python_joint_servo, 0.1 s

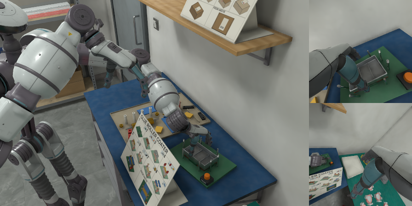R joints 105 38 -59 109 70 -106 61, 637 -106 645, 0 0 -100, 100 0 0, 119, tips 21 -14 152, 30 130 154, 6 130 155. L joints 81 36 -94 79 40 -82 115, 812 264 92, 7 -3 -100, -52 -86 -1, 109, tips 22 7 154, 30 -123 154, 6 -123 154. Torso joints 560. Base. Camera 1058 -808 1118, -34 76 -56, 92 38 -6
right.servo_j([1.838, 0.671, -1.038, 1.896, 1.230, -1.856, 1.068])
right.gripper.move(0.119)
right.move_thumb(0.021, -0.014, 0.152)
right.move_index(0.030, 0.130, 0.154)
right.move_middle(0.006, 0.130, 0.155)
left.servo_j([1.418, 0.622, -1.648, 1.387, 0.705, -1.434, 2.004])
left.gripper.move(0.109)
left.move_thumb(0.022, 0.007, 0.154)
left.move_index(0.030, -0.123, 0.154)
left.move_middle(0.006, -0.123, 0.154)
torso.move(0.560)
base.move(0.000, 0.000, 0.000)

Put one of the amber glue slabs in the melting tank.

left.servo_j([1.457, 0.638, -1.645, 1.422, 0.733, -1.469, 1.993])
